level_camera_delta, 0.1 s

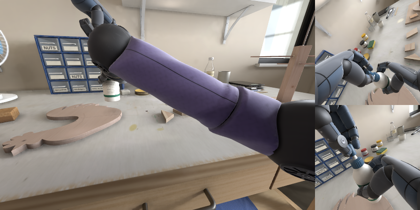R -147 46 388, -71 47 52, 59 0 81, 41, tips 16 8 106, 26 64 106, 7 64 106. L -148 -48 383, 0 100 1, -39 1 -92, 9, tips 17 -28 106, 26 -52 107, 7 -52 107. Camera 167, 0 33 95, 100 0 0

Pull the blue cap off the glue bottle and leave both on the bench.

R500500500500500500485t500530494i500480492m500488498 L500500500500500500498t500501499i500506500m500499500
